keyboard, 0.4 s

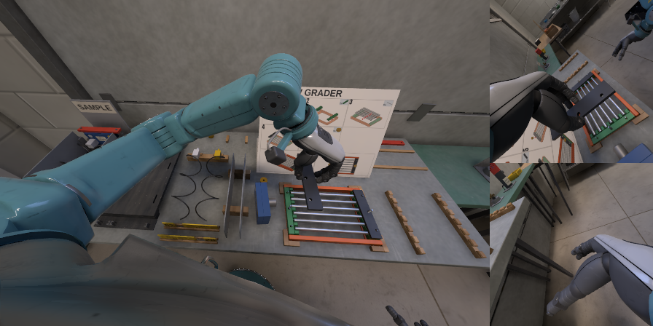R 425 586 -61, 6 49 87, 86 42 -29, 96, tips 15 -12 123, 21 106 124, 4 106 125. L 150 313 207, 0 100 0, -100 0 5, 26, tips 15 -25 124, 24 -66 125, 7 -66 125. Base. Head 18 52. Camera 1369, 0 79 61, 100 0 0

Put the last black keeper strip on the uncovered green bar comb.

L> f91 x15
